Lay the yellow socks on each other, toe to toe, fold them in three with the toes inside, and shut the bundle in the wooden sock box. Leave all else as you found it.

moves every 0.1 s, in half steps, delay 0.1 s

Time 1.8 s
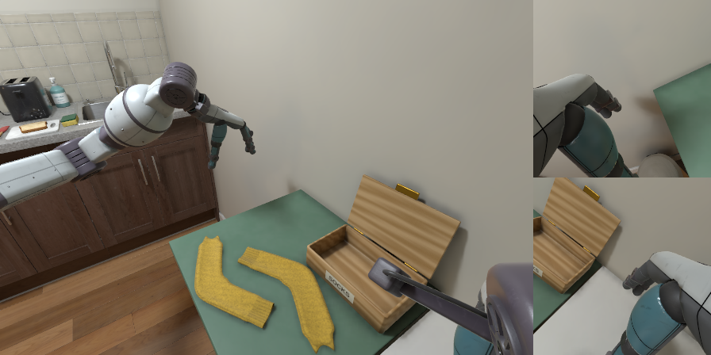C532 R550590281500600499576500565119t521486652i530630654m506630655e474493174 L468594428500600500424500435119t522514652i530370654m506370654e349594433

hold
L503504487500488500500t500497501i500503501m500504500
L506508469500472500500t500493501i500507501m500507500
L513514449500454500500t500490501i500510501m500510500e546484496
L515516436500442500500t500489500i500510500m500511500e554452500
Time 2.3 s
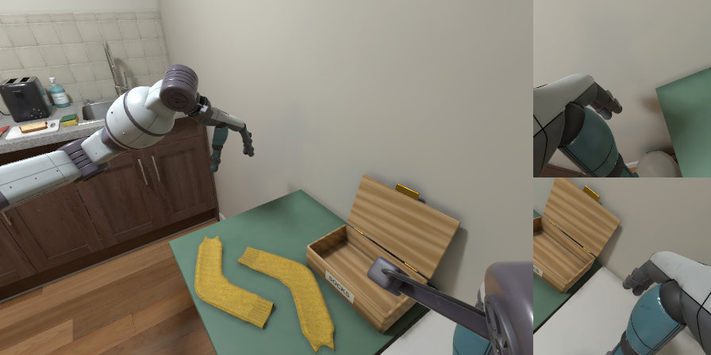C532 R549590281501600499576500565119t521486652i530630654m506630655e474493174 L469595424500600499432500426113t522509653i530376655m506375654e351595432

L515516436501442502500t500490500i500510500m500511500e555436502
L512514444501448502500t500490500i500510500m500511500e557442498
L512512452500454500500t500489500i500511500m500511500e553434496
L511514453500456500500t500489500i500511500m500511500e542402497
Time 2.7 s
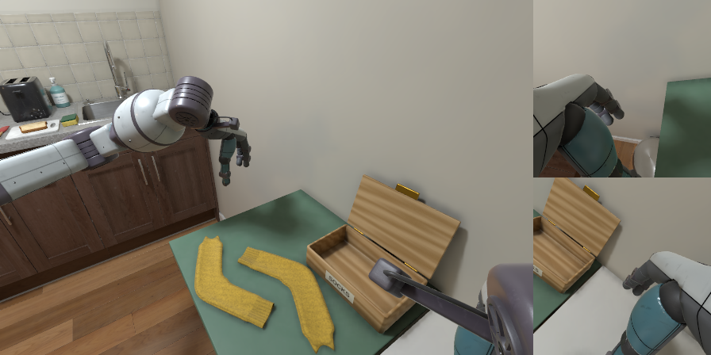C532 R550590281500600499576500565119t521486652i530630654m506630655e474493174 L472598412500600500466500406086t522496653i530389655m506389654e362585432

L512512452498456501500t500488500i500511500m500511500e539372494
L511512450498454501500t500489500i500510500m500511500e549368484
L513514443498448501500t500490500i500511500m500511500e561366471
Re499502498 L515516436498440501500t500491500i500511500m500511500e577372456
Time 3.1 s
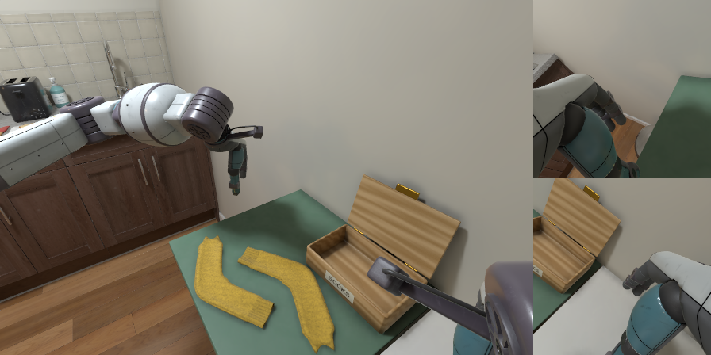C532 R549590281501600499576500565119t521486652i530630654m506630655e474493174 L474601402500600500497500400059t522482653i530403655m506403655e371563431

L517514432500434500500t500491500i500511500m500511500e586382444
L516518431500434500500t500491500i500506500m500505500e591410437
L515518429498434501500t500492500i500505500m500505500e584430438
L515518429498436501500t500496499i500506499m500503499e583440434
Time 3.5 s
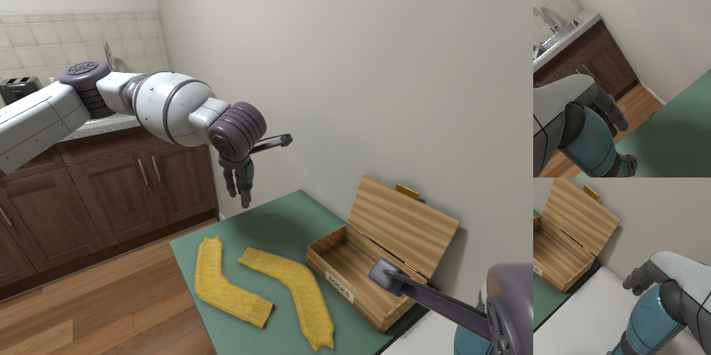C532 R550590281500600499576500565119t521486652i530630654m506630655e474493174 L477605389500600501541500409037t522471653i530414655m506414655e387540420

L513516443498448501500t500501500i500502500m500501500e563452444
L510512461498466501500t500499500m500501500e538466461
L507510474497478500500t500492499i500504499m500502500e527480473
L505508478497482500500t499500500i500499500m500501500e521478475
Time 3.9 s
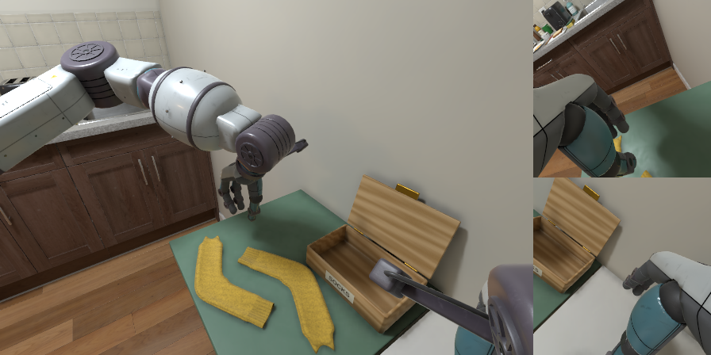C532 R550590281500600499576500565119t521486652i530630654m506630655e474493174 L479608379500600501568501427032t522469653i530417655m506416654e400529410

L507510477498482501500t499500500i500499500e520470471
L507512474498482501500e527422437
L507514471498478501500e533374394
L508520465500468500500e546356350
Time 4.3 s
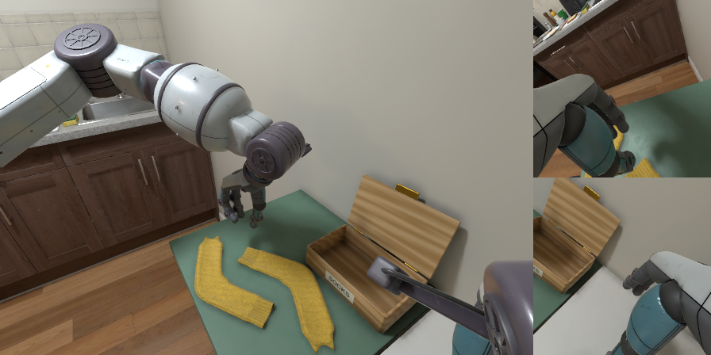C532 R550590282500600499576500565119t521486652i530630654m506630655e474493174 L480610374499600500577500436030t521467653i530417655m506417654e405521402

L508534462500462500500e557390341
L509548472500470497500e551442379
L504560486499484498500e542488431
L500564497e533514468
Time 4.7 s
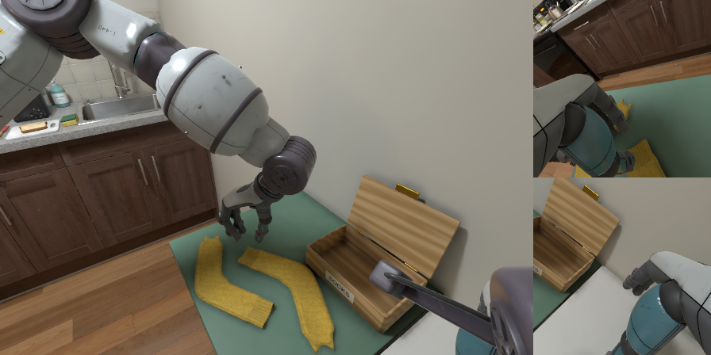C532 R550590281500600499576500565119t521486652i530630654m506630655e474492174 L481618368500600501589500455030t521467653i530417655m506417654e415499374

L500552500e525516483
L499530498500500500500
hold
L500500500
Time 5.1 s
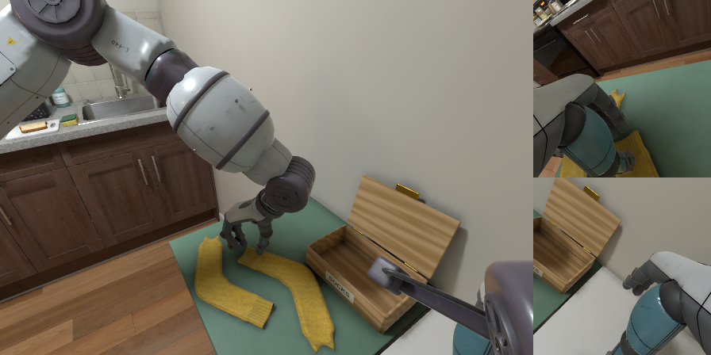C532 R550590281500600499576500565119t521486652i530630654m506630655e474493174 L481627368500600500590500456030t521467653i530417655m506417654e420502369

hold
hold
hold
hold
